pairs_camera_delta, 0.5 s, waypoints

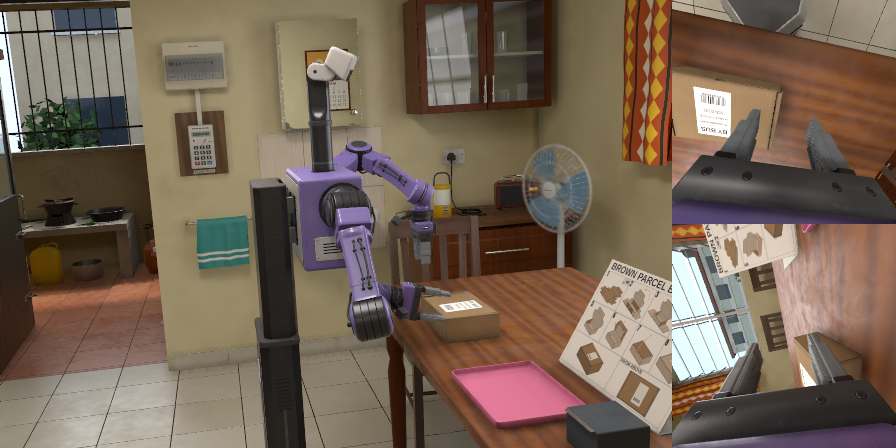R 298 228 1916, 98 16 10, -17 98 14, 60. L 277 109 2210, 6 98 18, -17 -17 97, 60. Base. Camera 1476, -6 -98 -18

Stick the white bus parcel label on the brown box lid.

done
